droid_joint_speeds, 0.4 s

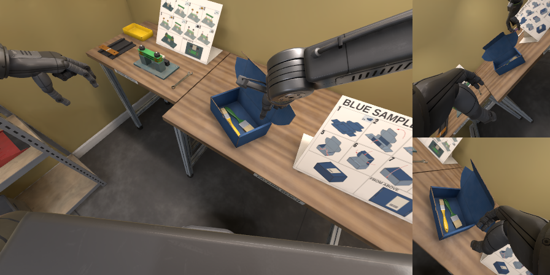R joints 132 29 -133 128 75 -67 120, 457 -126 264, -4 4 -100, 91 -40 -5, 29, tips 13 19 104, 20 61 106, 5 61 105, -9 34 55, -17 33 50. L joints 123 102 -102 126 108 -65 -14, 392 335 354, 14 -12 -98, -76 63 -18, 60, tips 12 -3 105, 20 -75 106, 5 -76 106, -8 -34 55, -18 -33 50. Torso joints 850. Base. Head 6 57. Camera 121 9 627, 54 5 -84, 10 -99 0

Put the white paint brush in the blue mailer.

[0.06, 0.53, 0.17, -0.59, 0.46, -0.03, -1.35, 0.60, 0.000, 0.000, 0.000, 0.000, 0.000, 0.000, 0.000, 0.000, 0.000, 0.000, 0.000, 0.000, 0.000, 0.000, 0.000, 0.00, 0.00, 0.00, -0.01, 0.00, 0.00, -0.01, 0.25, 0.000, 0.000, 0.000, 0.000, 0.000, 0.000, 0.000, 0.000, 0.000, 0.000, 0.000, 0.000, 0.000, 0.000, 0.000, 0.000, 0.000, 0.000, 0.000, 0.00, 0.00]
